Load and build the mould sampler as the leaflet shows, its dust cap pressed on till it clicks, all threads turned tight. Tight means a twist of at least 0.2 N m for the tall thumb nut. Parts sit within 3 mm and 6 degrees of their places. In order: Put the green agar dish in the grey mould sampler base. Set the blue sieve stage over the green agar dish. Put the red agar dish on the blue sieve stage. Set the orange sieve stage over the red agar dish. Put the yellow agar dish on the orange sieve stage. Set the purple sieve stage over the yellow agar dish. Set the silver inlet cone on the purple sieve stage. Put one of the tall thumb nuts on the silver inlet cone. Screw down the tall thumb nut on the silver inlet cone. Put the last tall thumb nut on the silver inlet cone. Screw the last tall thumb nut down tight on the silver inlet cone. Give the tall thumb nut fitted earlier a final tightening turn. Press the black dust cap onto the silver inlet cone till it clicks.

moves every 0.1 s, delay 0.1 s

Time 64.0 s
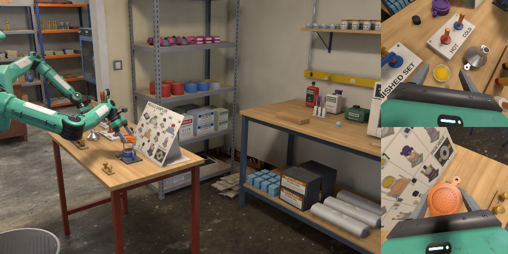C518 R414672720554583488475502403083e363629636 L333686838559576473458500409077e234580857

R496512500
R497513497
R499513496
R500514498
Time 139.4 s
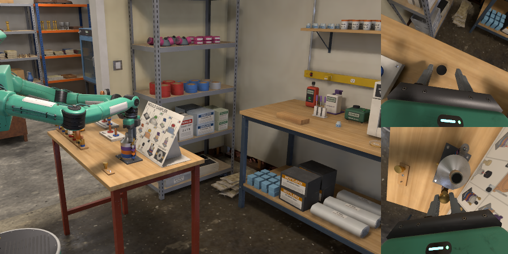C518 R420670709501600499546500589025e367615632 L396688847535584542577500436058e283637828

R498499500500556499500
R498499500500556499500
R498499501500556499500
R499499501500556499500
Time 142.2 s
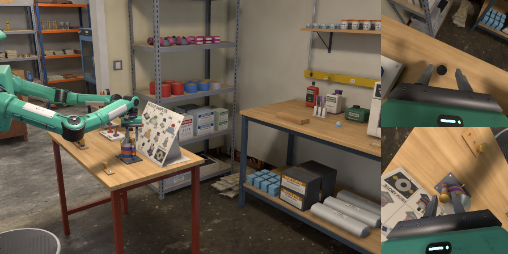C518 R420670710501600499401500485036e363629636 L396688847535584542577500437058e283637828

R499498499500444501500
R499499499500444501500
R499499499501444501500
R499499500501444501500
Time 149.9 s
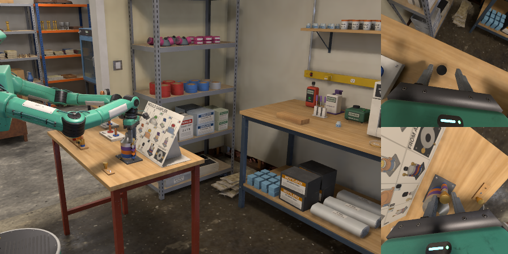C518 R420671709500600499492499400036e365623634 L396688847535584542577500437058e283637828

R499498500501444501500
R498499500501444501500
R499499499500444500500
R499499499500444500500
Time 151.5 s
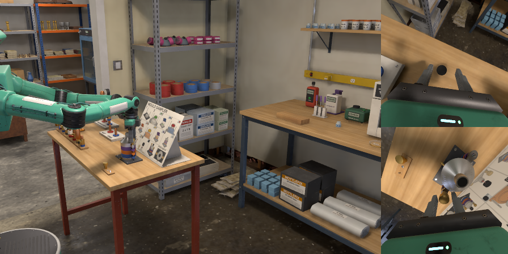C518 R420671709500600500506500600036e367614632 L396688847535584542577500437058e283637828

R499499499500444501500
R499499500500448501500
R499499500500466500500
hold
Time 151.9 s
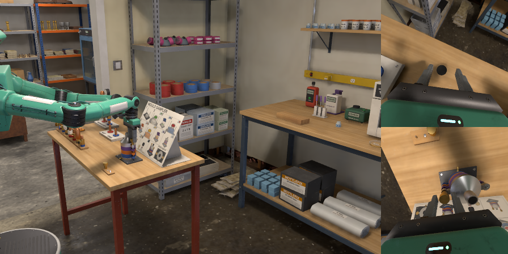C518 R420671709500600499435501576036e367612632 L396688847535584542577500437058e283637828

R499499499500498500500
hold
hold
R498499500500500500465
hold
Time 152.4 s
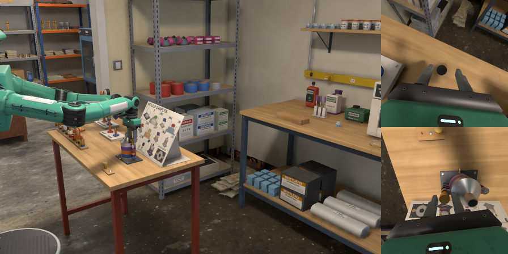C518 R420671709500600499431501573036e367612632 L396688847535584542577500437058e283637828

hold
hold
R499499500500504500500
R499499500500523500500
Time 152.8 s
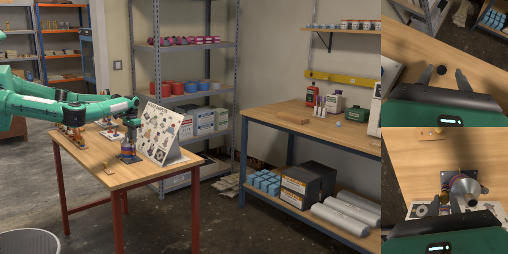C518 R420671709500600499432501573025e367612632 L396688847535584542577500436058e283637828

R499499500500543499500
R499499500500554499500e499507504
R499499500500556499500
R499499500499556499500
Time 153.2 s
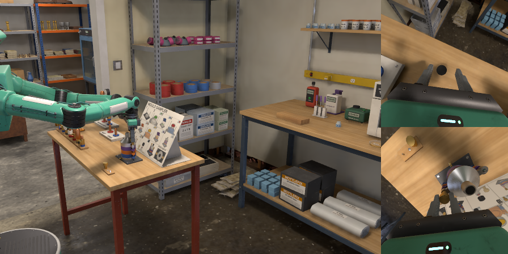C518 R420671709500600500487500599025e367613632 L396688847535584542577500437058e283637828

R499499500499556499500
R499499500499556499500
R499499500499556499500
R499499500499556499500
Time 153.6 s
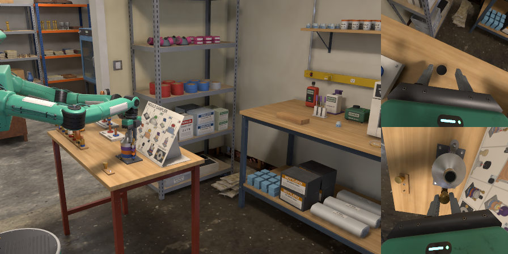C518 R420671709500600500564500577025e367615632 L396688847535584542577500436058e283637828

R499499500499555499500
R499499500500556499500
R499499500500556499500e499509506
R499499500500556499500
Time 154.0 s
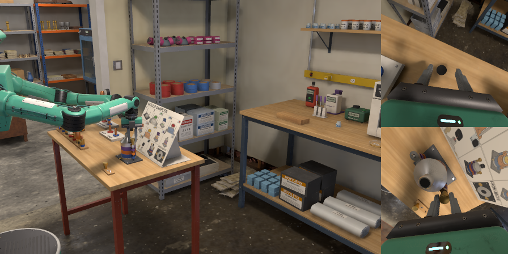C518 R420671709500600499600500497025e366618633 L396688847535584542577500437058e283637828

R499499500500556498500
R499499500499556498500
R499499500499556499500
R499499500499556499500
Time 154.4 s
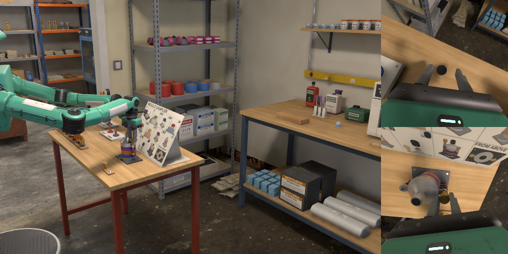C518 R420671709500600499573500432025e366620633 L396688847535584542577500437058e283637828

R499499500499556498500
R499499500499556498500
R499499500499555499500
R499499500499556499500
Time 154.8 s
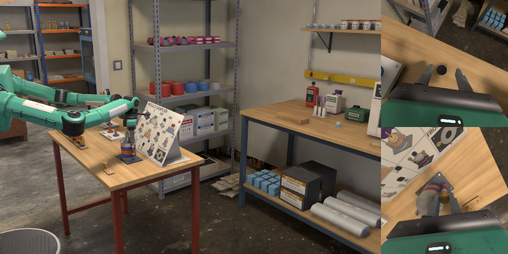C518 R420671709500600500500500400025e365622634 L396688847535584542577500437058e283637828

R499499500499556499500
R499499500499556499500
R499499500499556499500e498510509
R499499500499556499500
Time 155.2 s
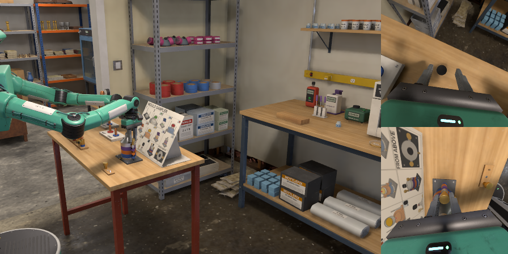C518 R420671709500600500427500431025e364625634 L396688847535584542577500437058e283637828

R499499500500556499500
R499499500500556499500
R499499500500552499500
R499499500500534499500
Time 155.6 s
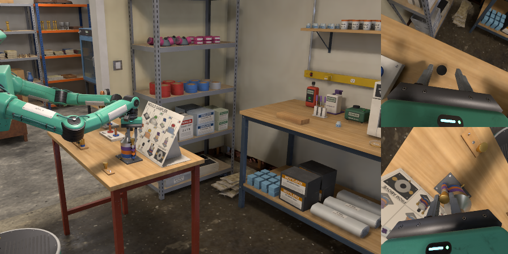C518 R420671709500600499400500505025e363629636 L396688847535584542577500437058e283637828

hold
hold
hold
R499499500500500499511
hold
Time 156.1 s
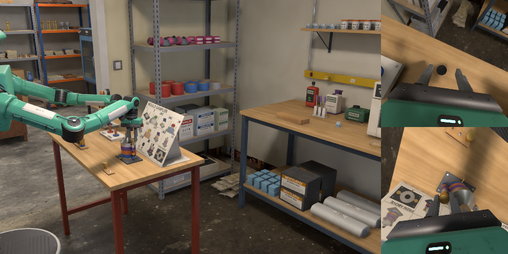C518 R420671709500600499403500525025e363630637 L396688847535584542577500436058e283637828

hold
hold
R499499499500490500500
R499499499500471500500
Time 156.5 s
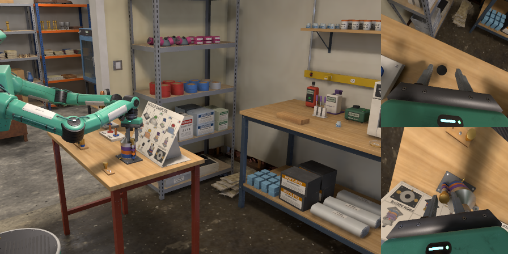C518 R420671710501600499403501525036e363630637 L396688847535584542577500437058e283637828

R499499499500457500500
R499499500500453501500
R499499500500453501500
R499498500500453501500
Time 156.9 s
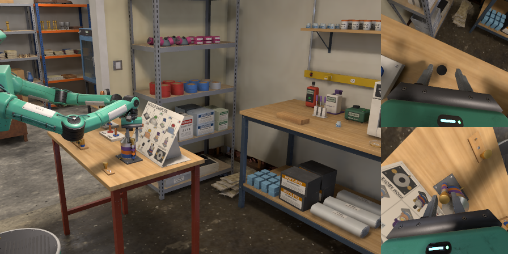C518 R420671709501600499404500473036e364628636 L396688847535584542577500437058e283637828

R498499499500453500500
R499499499501452500500
R499499499501452501500
R499499499500452501500
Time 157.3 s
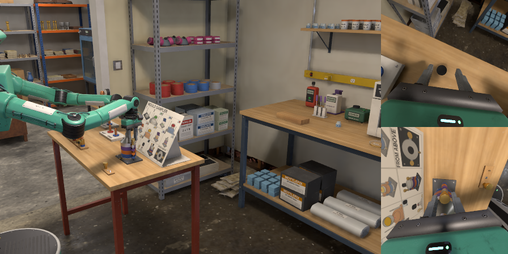C518 R420671710501600499443500418036e364625634 L396688847535584542577500436058e283637828

R499499500500463500500
R499498500500481500500
hold
hold
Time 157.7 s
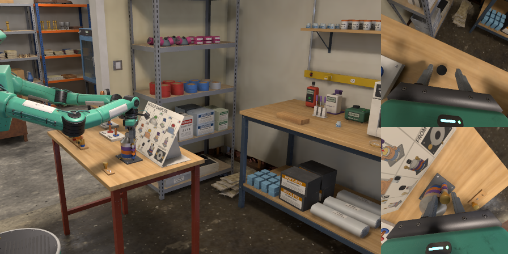C518 R420671709500600499491499400036e365623634 L396688847535584542577500437058e283637828

hold
R498495499
R497491498500501500500
R492486493500504500500
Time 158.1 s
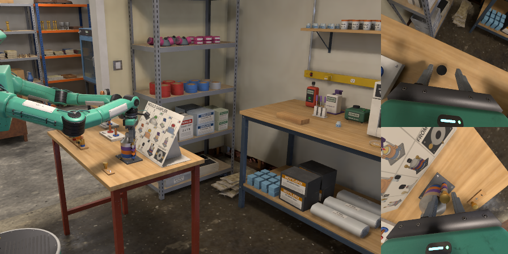C518 R420670709500600499491499400036e365622634 L396688847535584542577500437058e283637828

R484485487500507500503
R474488478500511500500
R466493471500515500503
R463503468500517500500e487514462
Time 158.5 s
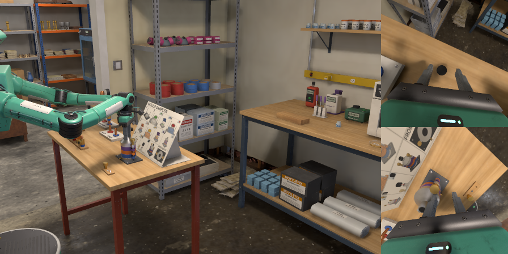C518 R412665703501600499479499402042e364622626 L396688847535584542577500436058e283637828

R463512469501518500503
R464523471500518501500
R467529474500518501500
R469531476500517501500
